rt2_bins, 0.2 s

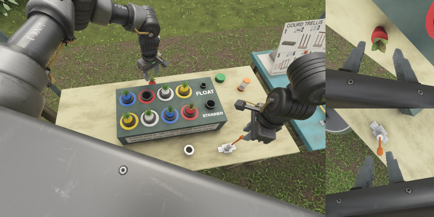R 386 -206 198, 0 0 -100, 100 3 0, 23. L 599 238 115, 0 0 -100, -85 53 0, 51. Base. Camera 112 20 725, 46 15 -87, 31 -95 0

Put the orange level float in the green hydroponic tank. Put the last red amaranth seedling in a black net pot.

0 128 127 117 128 128 128 208 128 128 110 128 128 128 144 128 128 128
